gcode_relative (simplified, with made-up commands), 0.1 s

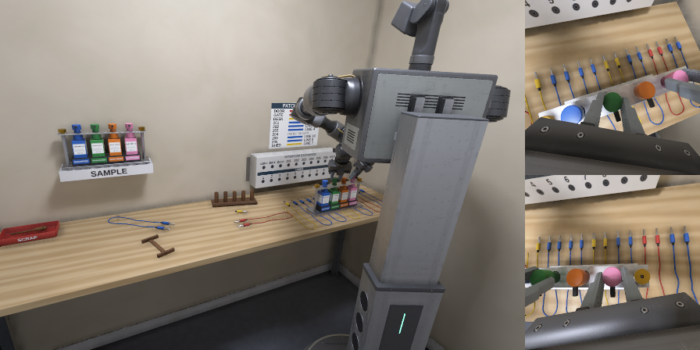R 620 -77 983, 41 30 -86, 60 -80 0, 30. L 562 43 983, 51 -3 -86, -7 -100 0, 30. Base. Camera -852 495 1477, 94 -4 -33, -2 -100 5

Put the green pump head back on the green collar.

T1 G91 G1 X0.1 Y-0.3 Z-3.9 A0.0 B0.0 C0.0 S0.2
T2 G91 G1 X-0.3 Y0.5 Z-3.9 A0.0 B0.0 C0.0 S0.0
